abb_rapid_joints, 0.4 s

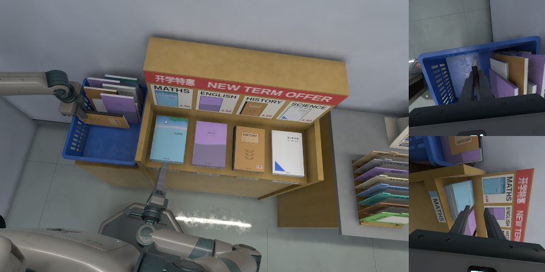R joints 8 32 -88 125 114 86 10, 391 -87 248, 97 6 -26, 26 -22 94, 40. L joints 74 49 -106 101 72 -64 -26, 557 312 202, 1 0 -100, 99 12 2, 12. Torso joints 871. Base. Camera 194 -207 1248, 35 -1 -94, 21 -97 9
T_ROB_R: MoveAbsJ [8.2,32.2,-87.7,124.9,114.4,86.1,9.7], vmax, fine, tool0;
T_ROB_R: g_MoveTo 40.2;
T_ROB_L: MoveAbsJ [74.2,49.4,-106.2,100.7,72.2,-64.4,-26.2], vmax, fine, tool0;
T_ROB_L: g_MoveTo 11.7;
Set_torso [870.7];
Set_base [0.0,0.0,0.0];

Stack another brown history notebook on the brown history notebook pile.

T_ROB_R: MoveAbsJ [7.2,31.9,-89.1,122.4,103.9,86.6,19.5], vmax, fine, tool0;
T_ROB_L: MoveAbsJ [79.8,57.6,-101.6,119.9,79.0,-71.4,-9.9], vmax, fine, tool0;
T_ROB_L: g_MoveTo 0.0;
Set_torso [869.7];
